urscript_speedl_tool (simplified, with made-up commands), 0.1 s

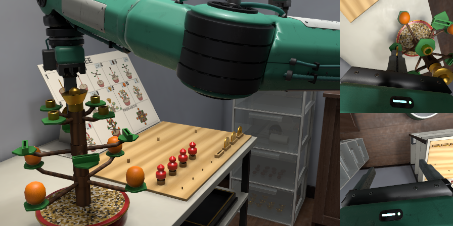R 390 88 1368, 0 100 0, -42 0 -91, 110. L -191 195 708, 0 100 0, 35 0 -93, 2. Base. Camera 431, 0 28 96, 100 1 0

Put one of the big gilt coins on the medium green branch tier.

right: speedl(in_tool([0.000, 0.000, 0.000, 0.00, 0.00, 0.00]), a=5)
right: rq_move(0)
left: speedl(in_tool([0.002, -0.003, 0.025, 0.00, 0.00, 0.00]), a=5)
left: rq_move(255)
set_base([0.000, 0.000, 0.00])
